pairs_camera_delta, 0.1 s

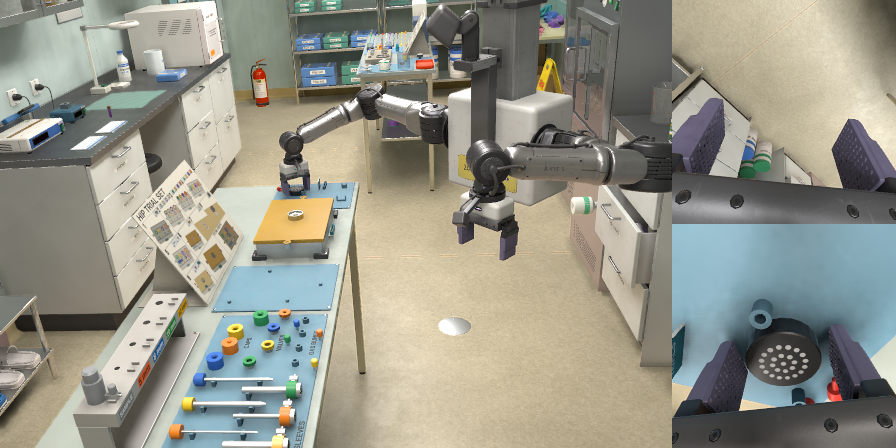R -144 -128 2343, 8 90 42, -87 27 -41, 71. L 302 40 1299, 8 91 42, -62 -28 73, 94. Base. Camera 864, -8 -91 -42

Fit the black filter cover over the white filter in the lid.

R: position x=+0 y=+0 z=+0 rotation rx=+0.0 ry=+0.1 rz=+0.0 grip=-18 | base forward=+0 left=+0 turn_left=+0.0
